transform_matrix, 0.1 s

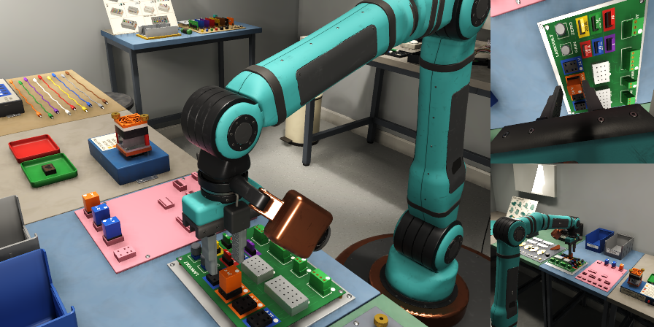R 678 219 70, 0 0 -100, -96 -26 0, 38. Camera 838 751 512, -30 -84 -45, -94 34 0
matrix: 0.262 -0.965 0.001 0.678 -0.965 -0.262 -0.003 0.219 0.003 0.000 -1.000 0.070; gripper: 0.038

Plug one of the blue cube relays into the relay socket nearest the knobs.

matrix: 0.262 -0.965 0.000 0.712 -0.965 -0.262 -0.003 0.167 0.003 0.001 -1.000 0.074
